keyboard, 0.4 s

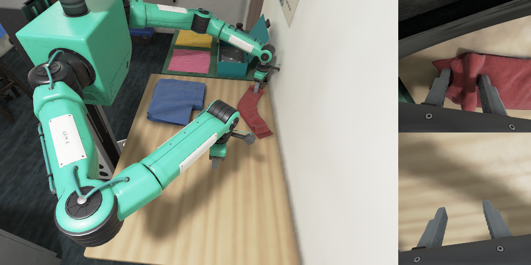R 73 634 408, 0 100 1, -9 1 -100, 52. L 353 789 973, 0 100 -7, -54 -6 -84, 41. Base. Camera 804, 2 77 63, 100 -3 0

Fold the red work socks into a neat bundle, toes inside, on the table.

L> a2 s3 x11
